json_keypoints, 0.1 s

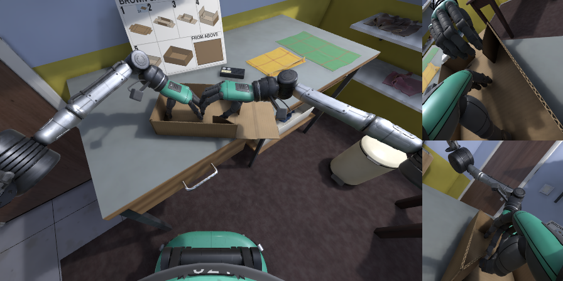R 521 -5 858, 1 60 -80, 1 80 60, 55, tips 15 12 125, 21 81 125, 4 82 125, -13 82 121, -27 85 109. L 565 96 795, 1 -3 -100, 3 100 -3, 96, tips 15 11 122, 21 -106 124, 4 -106 125, -13 -107 121, -28 -104 102. Base. Head 0 44. Camera 166 0 1217, 56 0 -83, 0 -100 0
{"right": {"points": [519.1, -76.2, 954.4, 520.1, -34.7, 835.8, 521.2, 25.2, 880.2], "thumb": [14.9, 12.1, 124.6], "index": [21.0, 81.5, 125.5], "middle": [3.6, 81.9, 125.3], "ring": [-12.5, 82.0, 121.5], "little": [-27.5, 84.7, 109.2]}, "left": {"points": [563.3, 99.4, 915.2, 566.4, 153.9, 793.6, 562.7, 38.0, 796.9], "thumb": [15.3, 10.8, 122.3], "index": [20.8, -105.8, 124.1], "middle": [4.0, -106.4, 125.3], "ring": [-12.6, -106.7, 121.3], "little": [-28.0, -104.4, 102.2]}, "base": [0.0, 0.0, 0.000], "head": [0.001, 0.767]}

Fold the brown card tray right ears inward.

{"right": {"points": [526.4, -84.3, 954.3, 527.3, -42.7, 835.7, 528.4, 17.1, 880.1], "thumb": [15.2, 12.4, 124.6], "index": [21.0, 80.8, 125.5], "middle": [3.6, 82.1, 125.4], "ring": [-12.5, 81.4, 121.5]}, "left": {"points": [563.4, 99.5, 908.1, 565.5, 150.3, 786.9, 562.0, 43.5, 789.3], "thumb": [15.5, 8.2, 123.5], "index": [20.8, -106.7, 123.5], "middle": [4.2, -101.6, 126.6], "ring": [-12.5, -106.3, 121.3], "little": [-28.2, -104.3, 102.2]}}
